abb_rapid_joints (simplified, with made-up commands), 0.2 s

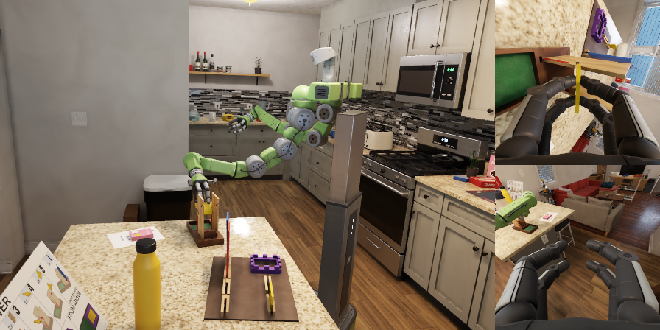R joints 8 22 66 24 106 -115 61, 658 -43 1277, 21 90 -38, 97 -22 -1, 27, tips 18 -22 147, 18 21 146, -18 21 147, -18 -21 147. L joints 42 25 21 56 -8 -134 -44, 306 676 1060, -66 50 -56, -46 33 83, 0, tips 19 8 144, 18 -7 144, -18 -7 144, -18 8 144. Torso joints 831. Base. Camera -656 1895 1620, 51 -83 -24, -85 -53 4
T_ROB_R: MoveAbsJ [8.0,21.7,66.2,24.4,106.0,-115.2,60.9], v10, fine, tool0;
T_ROB_R: g_MoveTo 27.2;
T_ROB_R: Set_thumb [18.4,-21.7,146.9];
T_ROB_R: Set_index [18.4,21.5,146.3];
T_ROB_R: Set_middle [-18.4,21.1,146.6];
T_ROB_R: Set_ring [-18.4,-21.0,146.6];
T_ROB_L: MoveAbsJ [42.3,25.4,20.9,55.8,-7.8,-133.7,-43.9], v10, fine, tool0;
T_ROB_L: g_MoveTo 0.0;
T_ROB_L: Set_thumb [18.7,8.1,144.0];
T_ROB_L: Set_index [18.4,-6.9,143.7];
T_ROB_L: Set_middle [-18.4,-7.2,144.1];
T_ROB_L: Set_ring [-18.4,7.8,144.2];
Set_torso [830.9];
Set_base [0.0,0.0,0.0];

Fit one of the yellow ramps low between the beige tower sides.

T_ROB_R: g_MoveTo 27.5;
T_ROB_R: Set_index [18.4,21.8,146.4];
T_ROB_R: Set_middle [-18.4,21.9,146.4];
T_ROB_R: Set_ring [-18.4,-21.1,146.4];
T_ROB_L: MoveAbsJ [42.6,25.7,20.7,55.4,-7.8,-133.6,-43.6], v20, fine, tool0;
T_ROB_L: Set_thumb [18.6,-20.2,125.0];
T_ROB_L: Set_index [18.4,31.9,113.1];
T_ROB_L: Set_middle [-18.4,32.5,112.1];
T_ROB_L: Set_ring [-18.4,-32.9,111.9];
Set_base [-0.1,0.1,0.0];
